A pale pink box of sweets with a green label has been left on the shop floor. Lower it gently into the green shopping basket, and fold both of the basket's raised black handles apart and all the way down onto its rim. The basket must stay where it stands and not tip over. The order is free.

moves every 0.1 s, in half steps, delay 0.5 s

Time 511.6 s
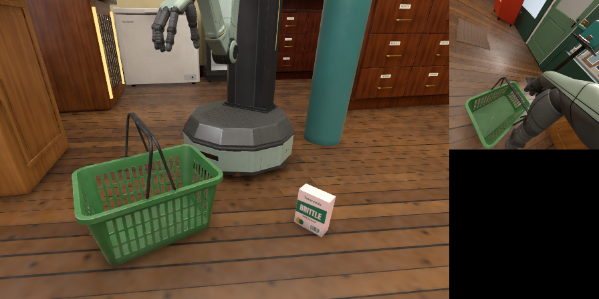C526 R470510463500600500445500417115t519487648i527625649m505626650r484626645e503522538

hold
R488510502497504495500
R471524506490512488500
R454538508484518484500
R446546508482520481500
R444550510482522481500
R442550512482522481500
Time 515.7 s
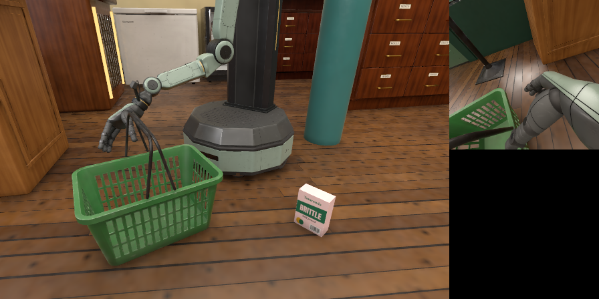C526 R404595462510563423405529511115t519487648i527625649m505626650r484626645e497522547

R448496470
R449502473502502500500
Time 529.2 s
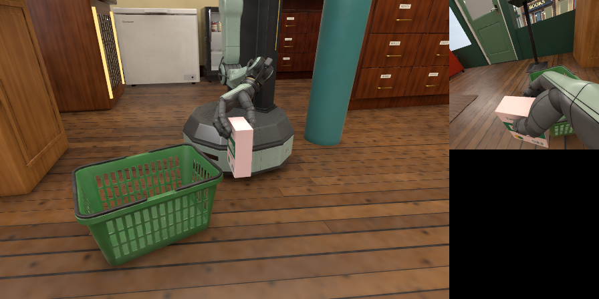C526 R510564423515564425402502482044t520522649i527585650m505586649r483586645e509548555

R396486493500510502500
R394492493500510502500
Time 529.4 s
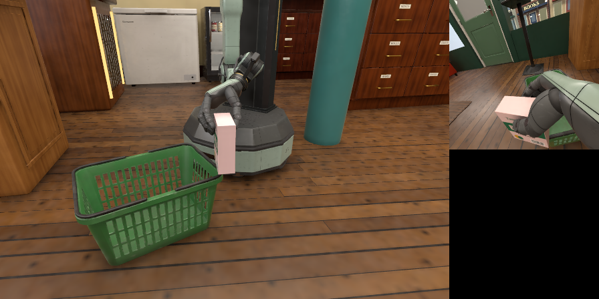C526 R499561421512565425401502487044t520522649i527585650m505586649r483586645e509548554

R394498493500510502500
R394502493500510502500
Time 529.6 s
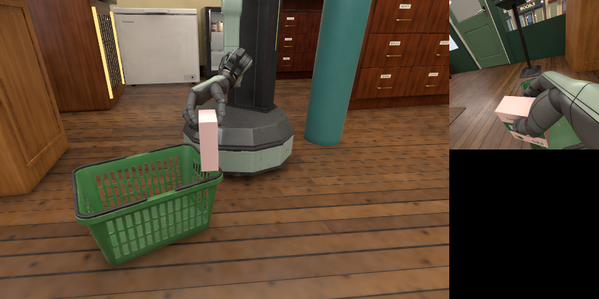C526 R487558421509565425400503490044t520522649i527585650m505586649r483586645e509548552

R396506495500508502500
R398514493500506502500
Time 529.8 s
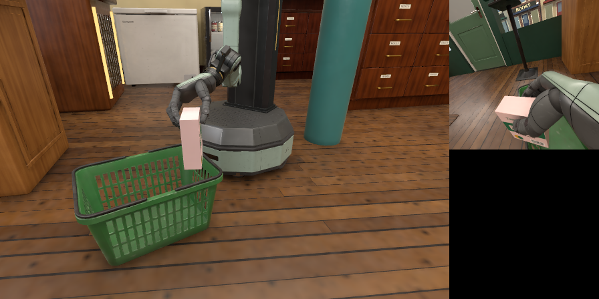C526 R475556420506565424400503495044t520522649i527585650m505586649r483586645e509548549

R404524494499506504500
R428532498499506504500
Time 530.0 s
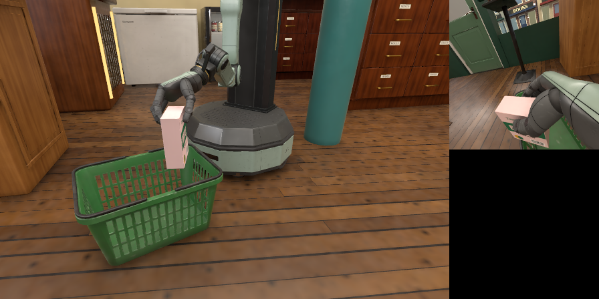C526 R464556419504565424400503498044t520522649i527585650m505586649r483586645e508547546

R456534500
R478522499500504502500
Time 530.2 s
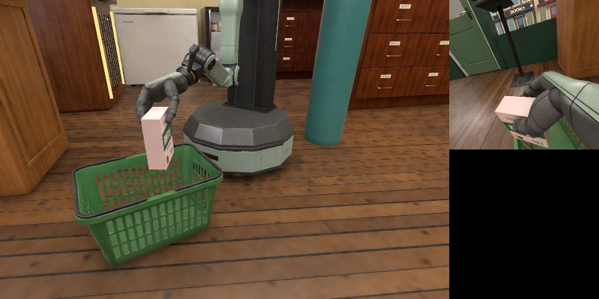C526 R449556418501565424400503501044t520522649i527585650m505586649r483586645e505547541

hold
hold
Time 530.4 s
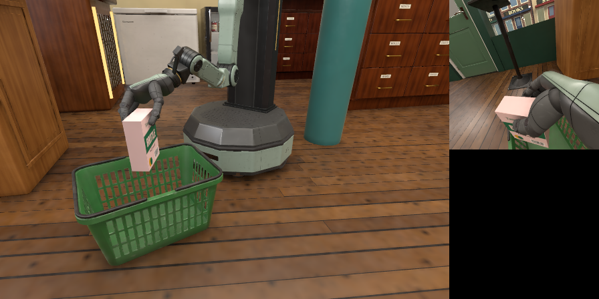C526 R441557417500565424400502502044t520522649i527585650m505586649r483586645e503546539

Rr501498500
R500502500
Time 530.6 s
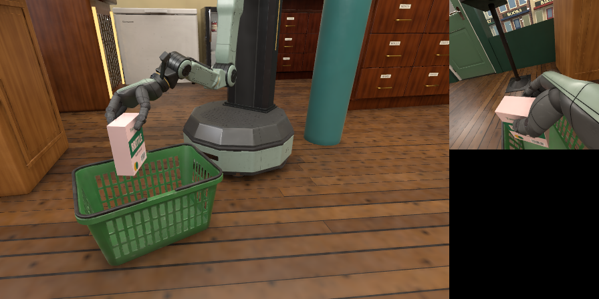C526 R432561417498565424400501504044t520522649i527585650m505586649r483586645e501546537

R500520500
R500540500
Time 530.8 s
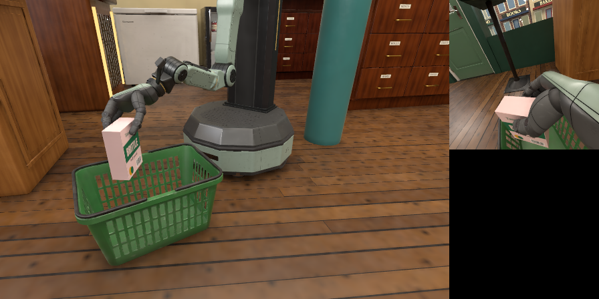C526 R429564417497565424400501505044t520522649i527585650m505586649r483586645e500546537

R500562500
R500578502
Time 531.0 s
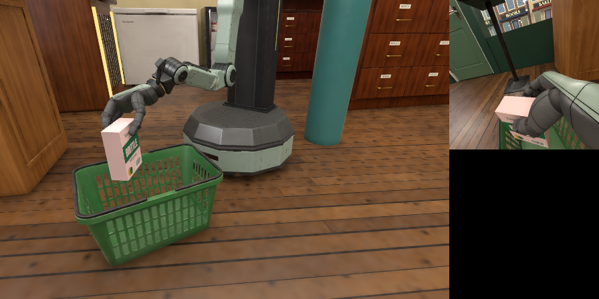C526 R429564417496565424400500505044t520522649i527585650m505586649r483586645e500546537

R500586502
R498586502
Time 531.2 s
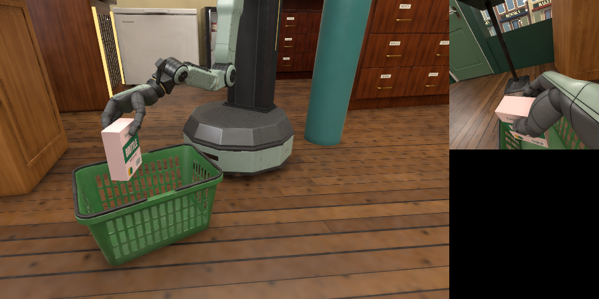C526 R429564417496565424400500505044t520522649i527585650m505586649r484586645e500546537

R498586502
R498588502
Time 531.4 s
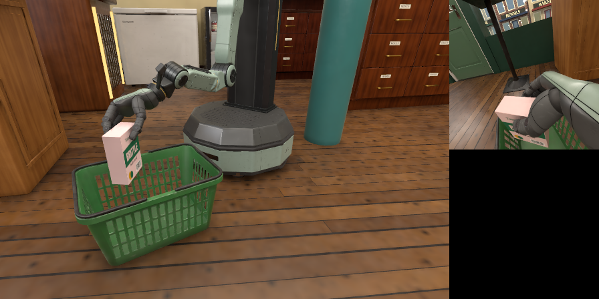C526 R429569416496565424400500505044t520522649i527585650m505586649r484586645e501546537

R500588502
R498586502
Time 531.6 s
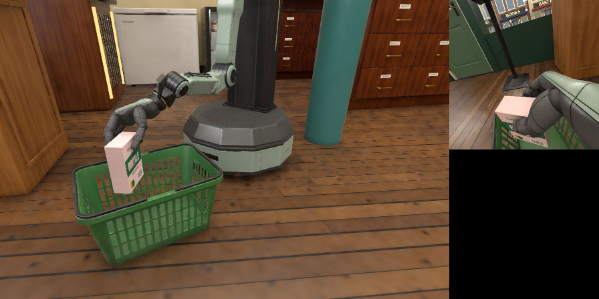C526 R429577416496565424400500505044t520522649i527585650m505586649r484586645e501546538

R498578502
R498570502
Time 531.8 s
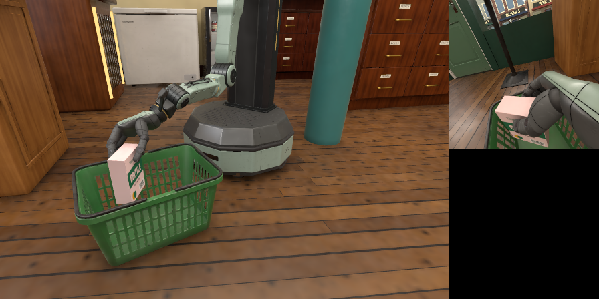C526 R429587416496565424400500505044t520522649i527585650m505586649r484586645e501546537

R498560500
R498552500
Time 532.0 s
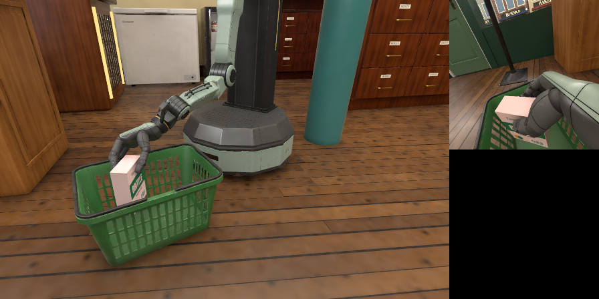C526 R428597416496565424400500505044t520522649i527585650m505586649r484586645e500546536

R500544502
R500534502
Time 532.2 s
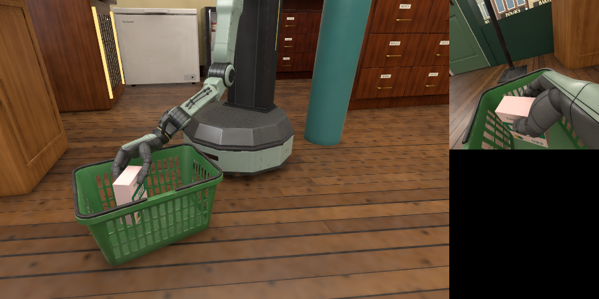C526 R428607417496565424400500505044t520522649i527585650m505586649r484586645e499545533

R500524500
R498518500
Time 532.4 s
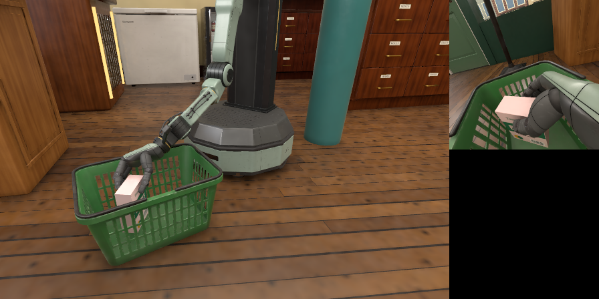C526 R428615417496565424400500505044t520522649i527585650m505586649r484586645e497544530

R500518500
hold
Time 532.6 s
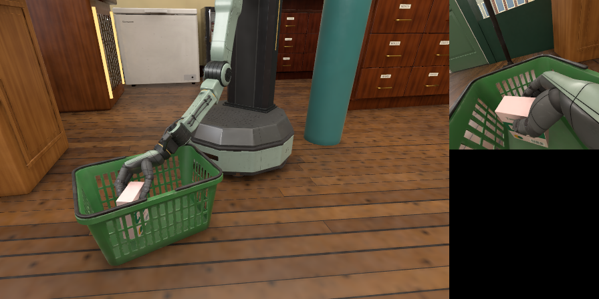C526 R428621417496565424400500505044t520522649i527585650m505586649r484586645e495543526

hold
hold
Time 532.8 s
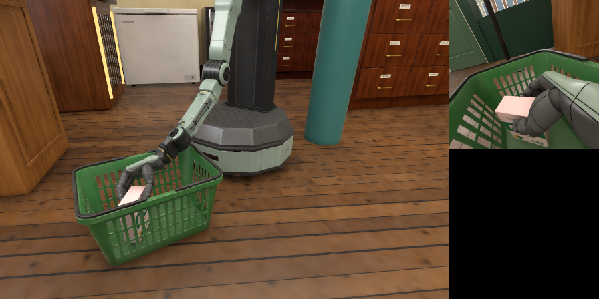C526 R428625417496565424400500505044t520522649i527585650m505586649r484586645e493542523

Rt501508499i500494499m500498499r500499500
Rt499500500i500499500m500499500r500499500
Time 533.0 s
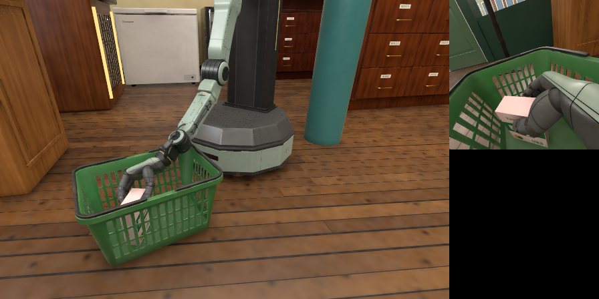C526 R428628417496565424400500505044t520522649i527585650m505586649r484586645e492541521

R498496500t500499500i500501500m500501500r500501500
hold
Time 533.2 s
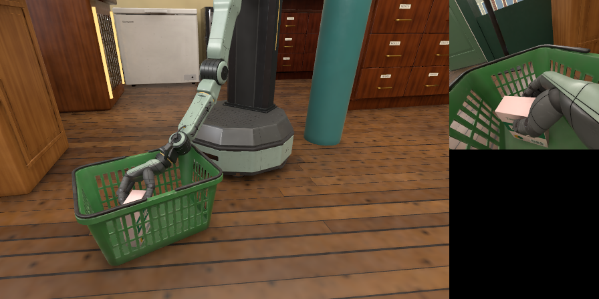C526 R428629417496565424400500505044t520522649i527585650m505586649r484586645e492540520

R500496500t501500500i500501500m500502500r500502500
R502496500i500501500r500502500
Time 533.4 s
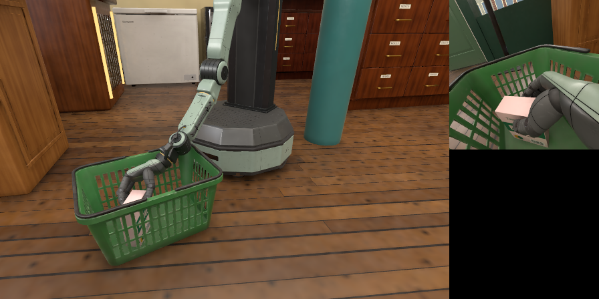C526 R428629417496565424400500506044t520522649i527585650m505586649r484586645e492540520

R500484500t501496500i500505500m500505500r500505500
R500472502t500493499i500512499m500508500r500509500
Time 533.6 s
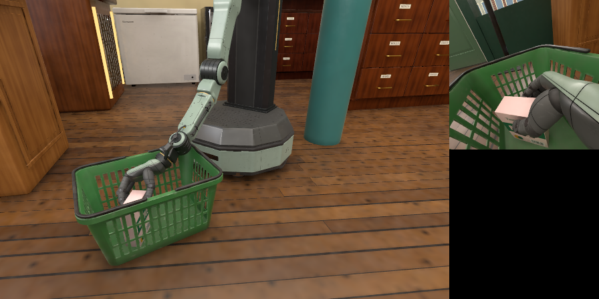C526 R428629417496565424400500506047t519520649i527585650m505586649r484586646e491540520

R500462502t500491499i500513499m500511500r500511500
R502456500t500491500i500511500m500511500r500512500
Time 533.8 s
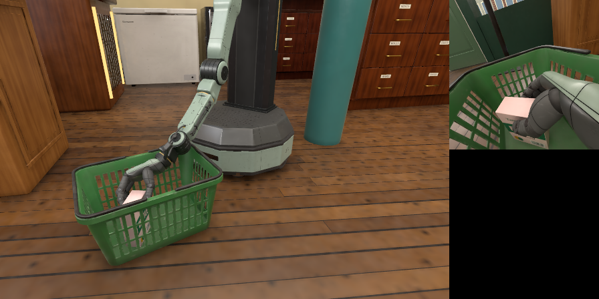C526 R428628417496565424400500506048t519519649i527587650m505587650r484587646e492540520

R502446498t500490500i500509500m500511500r500511500
R502440500t500490500i500509500m500511500r500511500
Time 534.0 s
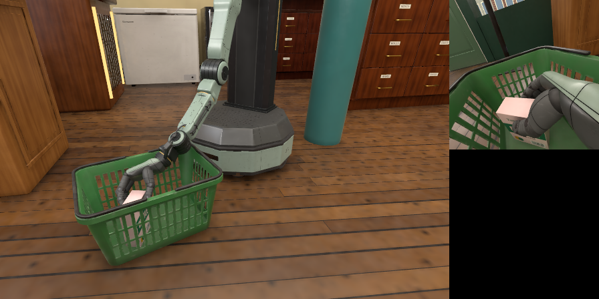C526 R428627417496565424400500506050t520519649i527588650m505588650r484589646e492540521

R502432500t500489500i500510500m500511500r500510500
R502420498t500489500i500511500m500511500r500510500
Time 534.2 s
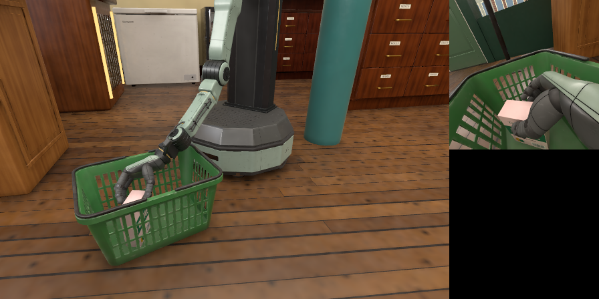C526 R428624417496565424400500506061t520514648i527596650m505594650r484595646e493542523

R502410498t500490500i500510500m500511500r500510500
R500404498t500491499i500510499m500510500r500510500
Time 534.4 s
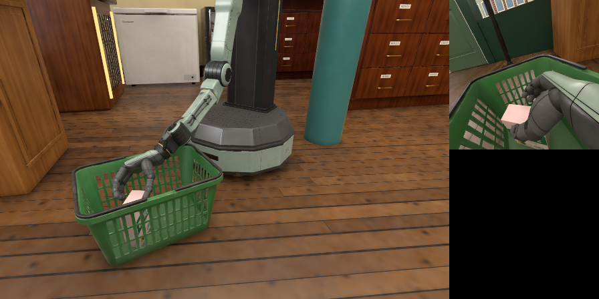C526 R428617417496565424400500506078t520507648i527604650m505603650r484605646e496544529

R500404500i500507499m500508500r500508499
R501404504m500504500
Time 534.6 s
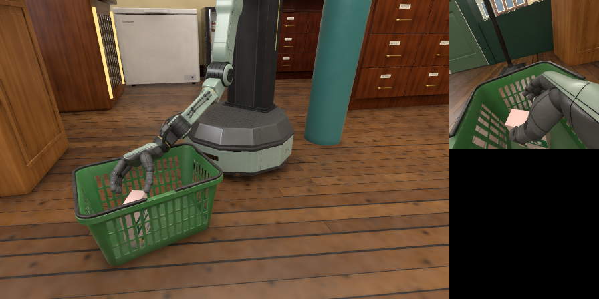C526 R428609417496565424400500506092t520500648i527611650m505611650r484612646e498545533

R503406510r500502500
R501408518
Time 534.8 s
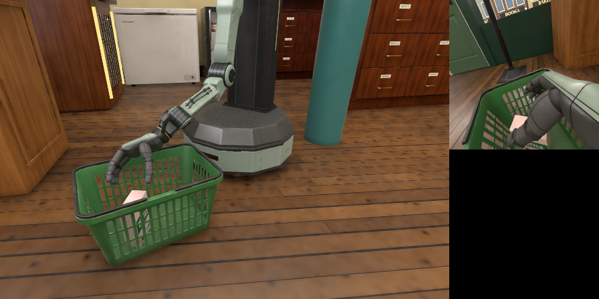C526 R429602417496565424400500506103t519494648i527617650m505616650r484616646e499545534

R500416526
R500434528
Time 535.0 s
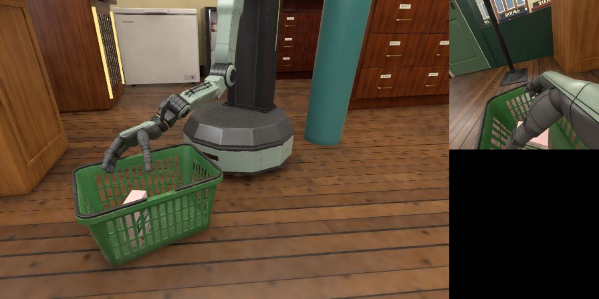C526 R429588417496565424400500506115t519488648i528625649m505624650r484624646e501546537

R501452522
R501474510
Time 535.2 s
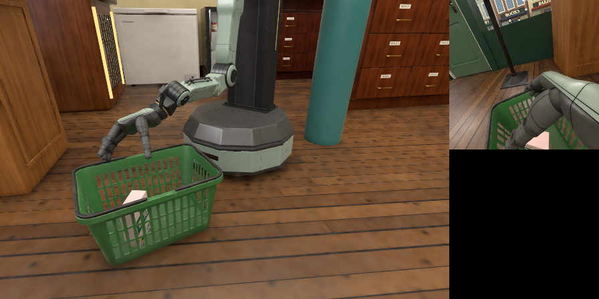C526 R429580418496565424400500506115t519487648i528626649m505625650r484626645e501546538

hold
hold
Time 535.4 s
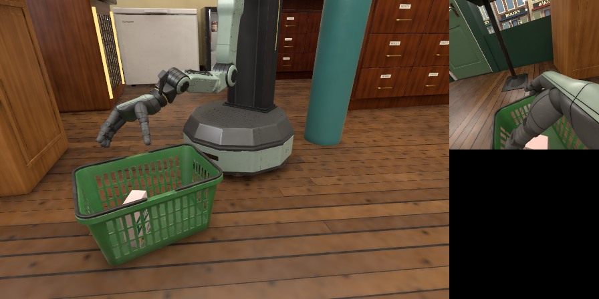C526 R429570420496565424400500506115t519487648i528626649m505625650r484626646e502546540

hold
hold
